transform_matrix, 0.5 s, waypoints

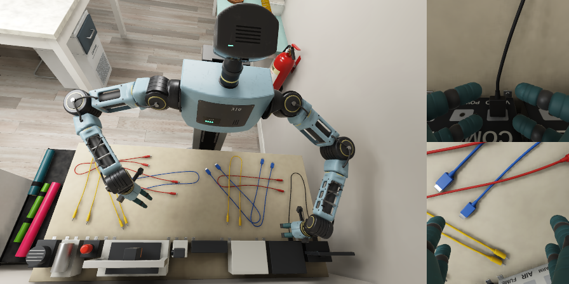R 363 -340 100, 0 0 -100, 43 90 0, 112, tips 19 -66 131, 19 66 131, -19 66 131, -19 -66 131. L 496 370 54, 4 1 -100, 1 100 1, 29, tips 19 23 109, 19 -22 109, -19 -23 109, -19 23 109. Base. Camera 541 -111 984, -46 11 -88, -1 99 13
right matrix: -0.903 0.429 0.003 0.363 0.429 0.903 -0.001 -0.340 -0.003 0.000 -1.000 0.100; gripper: 0.112; thumb: 0.019 -0.066 0.131; index: 0.019 0.066 0.131; middle: -0.019 0.066 0.131; ring: -0.019 -0.066 0.131
left matrix: -0.999 0.009 0.040 0.496 0.009 1.000 0.007 0.370 -0.040 0.007 -0.999 0.054; gripper: 0.029; thumb: 0.019 0.023 0.109; index: 0.019 -0.022 0.109; middle: -0.019 -0.023 0.109; ring: -0.019 0.023 0.109
base: 0.000 0.000 0.000

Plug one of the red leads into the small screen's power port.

right matrix: -0.903 0.429 0.005 0.361 0.429 0.903 -0.001 -0.340 -0.005 0.001 -1.000 0.101
left matrix: -0.827 -0.562 0.014 0.406 -0.562 0.827 0.012 0.367 -0.019 0.002 -1.000 0.084; gripper: 0.030; index: 0.019 -0.023 0.109; middle: -0.019 -0.024 0.109
base: 0.000 0.000 0.001
